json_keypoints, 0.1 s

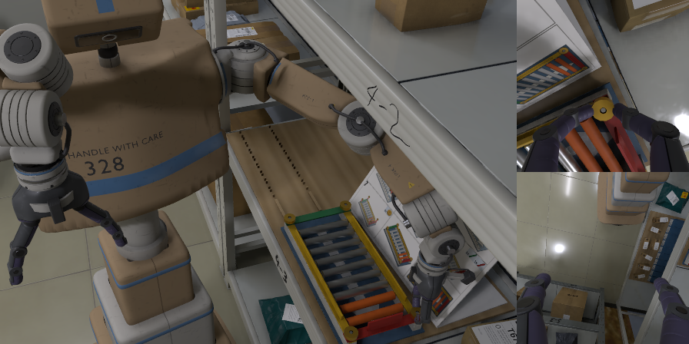R 368 -180 453, 0 0 -100, 0 100 0, 126, tips 0 -74 146, 0 74 147. L 490 445 66, 0 0 -100, 83 -56 0, 21, tips 0 20 145, 0 -18 145. Base. Camera 958 -198 1046, -68 37 -64, 48 88 0
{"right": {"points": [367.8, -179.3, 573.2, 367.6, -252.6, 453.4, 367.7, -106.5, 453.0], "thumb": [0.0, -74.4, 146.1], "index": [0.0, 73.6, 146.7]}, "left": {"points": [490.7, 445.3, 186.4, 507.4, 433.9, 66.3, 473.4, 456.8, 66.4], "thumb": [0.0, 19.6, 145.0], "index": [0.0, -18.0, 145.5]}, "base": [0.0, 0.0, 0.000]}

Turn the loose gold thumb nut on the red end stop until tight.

{"right": {"points": [368.1, -179.2, 573.2, 367.9, -252.5, 453.4, 367.9, -106.4, 453.0]}, "left": {"points": [491.0, 445.2, 186.4, 508.8, 433.2, 66.4, 472.9, 457.4, 66.5], "thumb": [0.0, 21.8, 145.0], "index": [0.0, -20.2, 145.7]}, "base": [0.1, 0.2, 0.000]}
